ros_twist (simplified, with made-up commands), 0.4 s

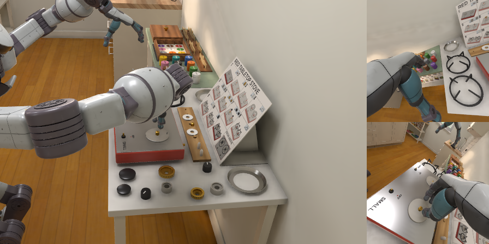R 748 -80 127, 0 0 -100, -9 100 0, 24, tips 21 36 153, 33 80 154, 9 80 154. L 642 414 245, 1 0 -100, -94 -34 -1, 119, tips 22 29 142, 30 -145 144, 6 -145 145. Base. Camera 576 -1195 843, 19 82 -53, 98 -18 8

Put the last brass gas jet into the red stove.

right_twist: {linear: {x: 0.053, y: 0.042, z: 0.024}, angular: {x: 0.00, y: 0.01, z: 1.55}}
right_gripper: {position: 0.024}
right_thumb: {thumb_x: 0.000, thumb_y: 0.000, thumb_z: 0.000}
right_index: {index_x: 0.000, index_y: 0.000, index_z: 0.000}
right_middle: {middle_x: 0.000, middle_y: 0.000, middle_z: 0.000}
left_twist: {linear: {x: 0.000, y: 0.000, z: 0.000}, angular: {x: 0.00, y: 0.00, z: 0.00}}
left_gripper: {position: 0.119}
left_thumb: {thumb_x: 0.000, thumb_y: 0.000, thumb_z: 0.000}
left_index: {index_x: 0.000, index_y: 0.000, index_z: 0.000}
left_middle: {middle_x: 0.000, middle_y: 0.000, middle_z: 0.000}
cmd_vel: {linear: {x: 0.000, y: 0.000}, angular: {z: 0.000}}
